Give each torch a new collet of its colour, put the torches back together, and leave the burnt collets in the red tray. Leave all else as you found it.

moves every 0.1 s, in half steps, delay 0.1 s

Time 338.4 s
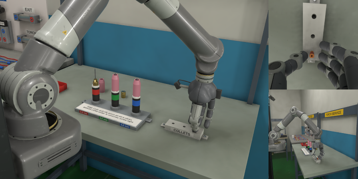C525 R565630465500600500544500590025t500475676i530523678m500523678r470523678e487502450

R495500497
hold
hold
hold
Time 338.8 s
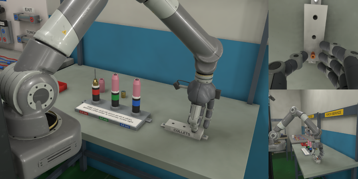C525 R564630465500600500544500590025t500475676i530523678m500523678r470523678e487501450

Rt500503501m500498500
hold
Rt500503501m500498501
Rt500505500m500498500
Rt500505499m500498500
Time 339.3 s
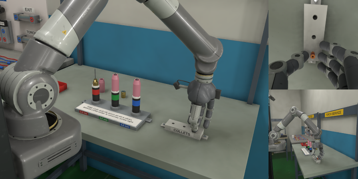C525 R564630465500600500544500590019t500478676i530523678m500521679r470523678e487502450

Rt500505499m500497500
hold
Rt500502500m500497500
Rm500497500
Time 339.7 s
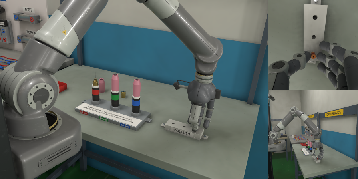C525 R564630465500600500544500590012t500483676i530523678m500518679r470523678e487502450

Rm500496499
Rm500496499
Rm500496499
R500498500t500501500m500496499
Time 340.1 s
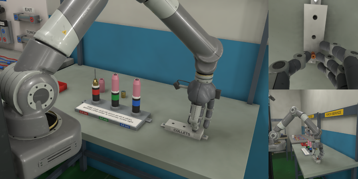C525 R564630465500600500544500590010t500483676i530523678m500515678r470523678e487502450

R500490500t500502499
R500478500t500503499m500496499
R500464500t500504499
R500454500t500504499
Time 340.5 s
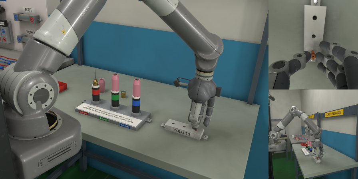C525 R564626465500600500544499590009t500483676i530523678m500515678r470523678e485499448

R499452498
R499458498
R500476500
hold
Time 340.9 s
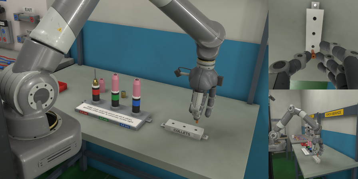C525 R564617465500600501544499590008t500484676i530523678m500515679r470523678e482496446

hold
hold
R483488508500494500500
R468474518500484500500
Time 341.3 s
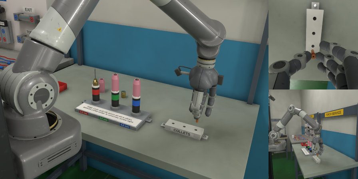C525 R563616465500600500543500590008t500484676i530523678m500515679r470523678e481495445

R447458527500470500500
R432446533500458500500
R420436538500444500500
R414432543501434502500
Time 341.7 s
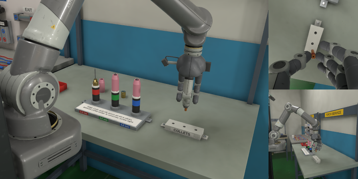C525 R549605473501600501512499599008t500484676i530523678m500515679r470523678e469487438

R414432543501428502500
R415432544501424502500
R415434544501420502500
R412436544502416503500
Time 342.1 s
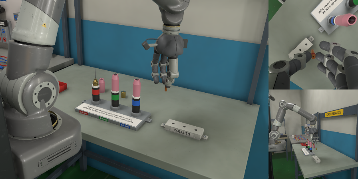C525 R532592481500600502463498593008t500484676i530523678m500515679r470523678e460481430

R406450546501414504500
R402464550501414504500
R398480555501414504500
R395492555501416504500
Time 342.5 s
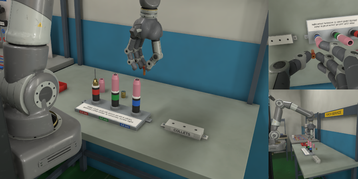C525 R508581493496600502410496543008t500484676i530523678m500515679r470523678e450478422

R397500554500418503500
R397500554500422503500
R394502553501428504500
R396504552501434504500
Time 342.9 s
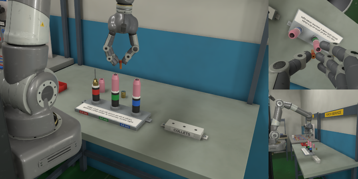C525 R485581505494600499401494484008t500484676i530523678m500515679r470523678e447477423

R402506550500442503500
R412506547500452503500
R433506535500468503500
R456506522501480502500
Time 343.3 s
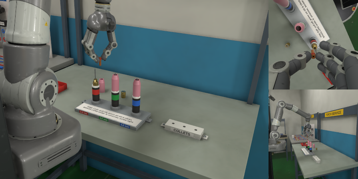C525 R466583515494600496414493450008t500484676i530523678m500515679r470523678e446479429

R477504510
hold
hold
hold
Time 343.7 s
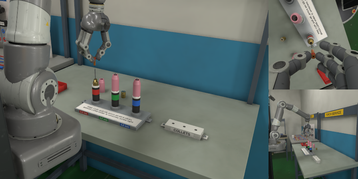C525 R463583516494600496416493447008t500484676i530523678m500515679r470523678e446479429

hold
R501504502
R503510500
R503514500498500501500
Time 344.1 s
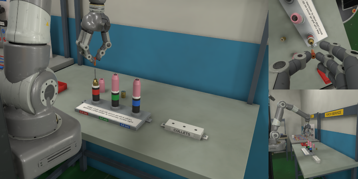C525 R463585516494600496416493447008t500484676i530523678m500515679r470523678e446479430

R500514500
R500514500
R500514500
R502520499
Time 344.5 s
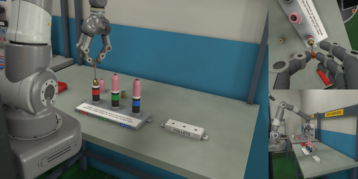C525 R463587516493600495416492447008t500484676i530523678m500515679r470523678e447479431

R502530499
R500538500e497504515
R500542500
R499544498
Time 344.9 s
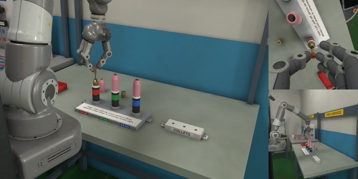C525 R463595516493600495416492447008t500484676i530523678m500515679r470523678e447480434

R500544497
R500534500
R500524500
R500516500
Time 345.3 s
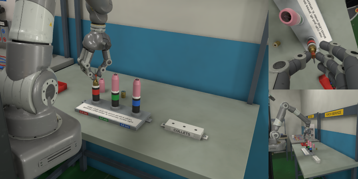C525 R463603516493600495416492447008t500484676i530523678m500515679r470523678e448482438

R500510500
R500506500
hold
hold
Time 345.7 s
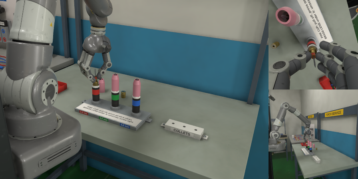C525 R463605516493600495416492447008t500484676i530523678m500515679r470523678e448482439

Rt500499500m500496499
Rt500499500m500499500
Ri500501500m500501500r500501500
R500496500500502500500t500499500i500503500m500502500r500503500
R500480500t500497500i500504500m500504500r500504500
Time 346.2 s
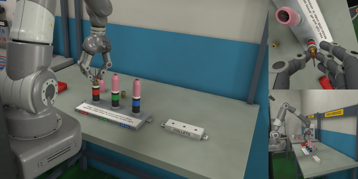C525 R463605516493600496416492447010t500482676i530523678m500516679r470523678e448482439

R500462500t500496500i500505500m500505500r500505500
R501442502t500489500i500507500m500511500r500508500
R507432505i500504500m500509499r500504500
R522442518i500499500r500500501
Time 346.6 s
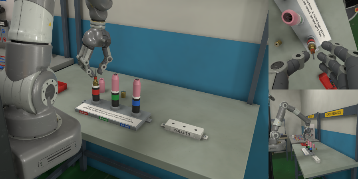C525 R463597516493600496415492448021t500478676i530529678m500522679r470529678e447481435

R542466533502500499500r500497500
R560496550500502497500r500497500
R569520558500502497500
R568550556502502496500
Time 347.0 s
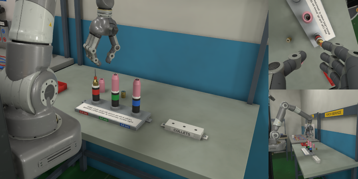C525 R474590525494600496415493448034t500471676i530528678m500528678r470528678e452484442

R561576548505502493500
R549592540505502493500
R543598535505504493500e520540558
R538596529e518542555
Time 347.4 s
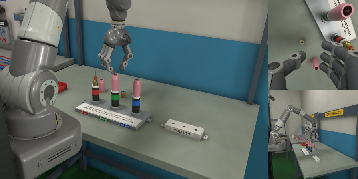C525 R486607535498600498414497449034t500471676i530528678m500528678r470528678e458493456

R530588525505502496500
R520570515
R508548507
R501524502
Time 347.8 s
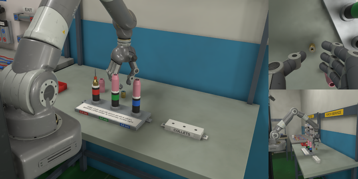C525 R492623540500600499413499451034t500471676i530528678m500528678r470528678e461499464

hold
hold
hold
R500518500
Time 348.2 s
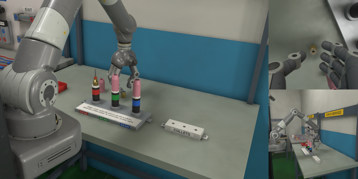C525 R492626540500600500413500451034t500471676i530528678m500528678r470528678e462500465

R498536501
R500544500
R500538500
R499522498
